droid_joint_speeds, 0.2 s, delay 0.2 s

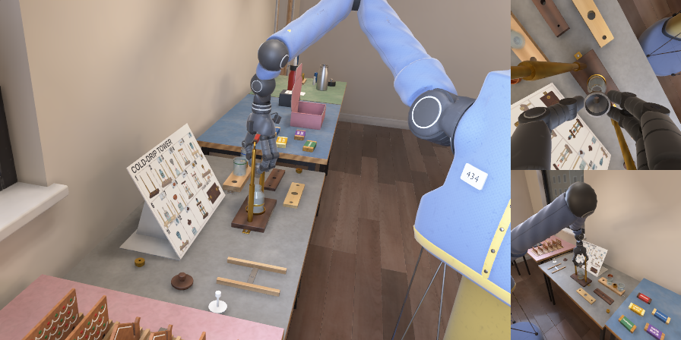R joints 18 124 -32 131 -62 18 20, 391 -638 191, -1 0 -100, -19 98 0, 37, tips 0 -30 176, 15 28 178, -15 30 178. Torso joints 554. Base. Camera 1035 494 744, -45 -80 -40, -88 47 6

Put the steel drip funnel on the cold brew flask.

[-0.02, -0.06, -0.06, 0.01, 0.03, -0.10, 0.00, 0.86, 0.000, 0.000, 0.000, 0.000, 0.000, 0.000, 0.000, 0.000, 0.000, -0.001, 0.000, 0.000, 0.00]
